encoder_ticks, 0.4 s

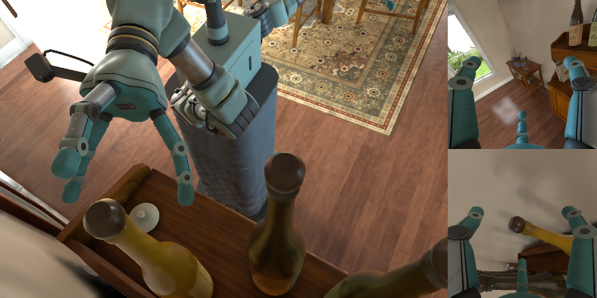R joints 130 19 7 67 85 121 -65, 337 -613 1778, 46 -86 -21, -9 18 -98, 141, tips 0 -78 147, 69 39 147, -68 39 147. L joints 109 58 -44 127 -130 86 -54, 454 192 1569, 87 -48 -10, -45 -87 21, 142, tips 0 82 147, 71 -41 147, -71 -41 147. Torso joints 497. Camera 537 -654 2057, -36 40 -84, 85 52 -11
3524,2262,2126,2812,3015,3430,1307,141,0,-78,147,69,39,147,-68,39,147,3284,2708,1543,3491,568,3032,1436,142,0,82,147,71,-41,147,-71,-41,147,497

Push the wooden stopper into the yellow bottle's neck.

3505,2146,2169,2991,2804,3537,1110,142,0,-82,146,71,41,147,-71,41,147,3283,2708,1543,3492,567,3032,1436,142,0,82,147,71,-41,147,-71,-41,147,498
